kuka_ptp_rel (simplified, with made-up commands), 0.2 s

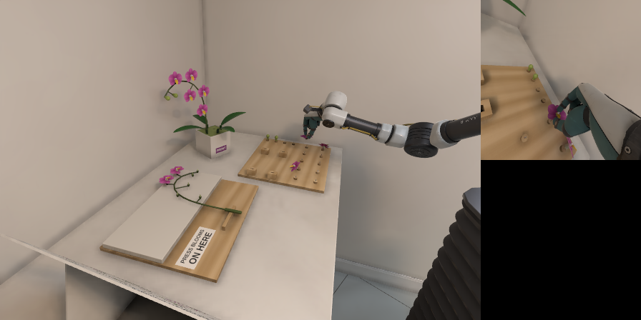R joints 25 45 77 5 -74 56, 493 -650 885, 8 -14 -99, 44 -89 16, 4, tips 14 33 124, 16 60 126, 6 44 69, -10 41 61, -22 40 55. Torso joints 306. Base. Camera 603 502 1333, 14 -88 -46, -99 -17 2

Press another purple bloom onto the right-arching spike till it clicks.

PTP_REL {A1 -1.78, A2 1.54, A3 2.78, A4 3.81, A5 3.19, A6 -4.46}
GRIP(0.0)
